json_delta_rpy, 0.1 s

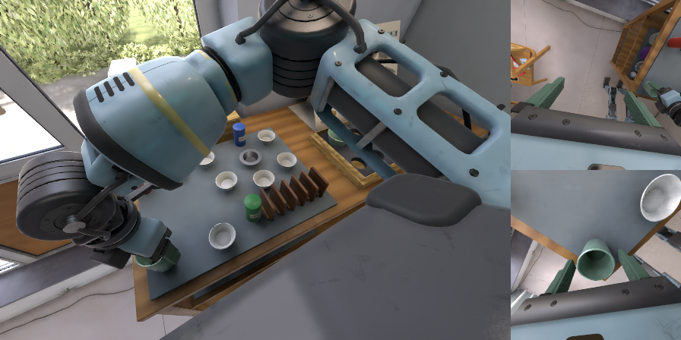R 382 81 65, 0 0 -100, -69 -73 0, 79. L 445 380 293, 0 0 -100, 0 -100 0, 110. Base. Head -30 51. Camera 195 -38 441, 55 -32 -78, -50 -87 0

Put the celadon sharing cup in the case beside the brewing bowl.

{"right": {"grip": 0.35}}
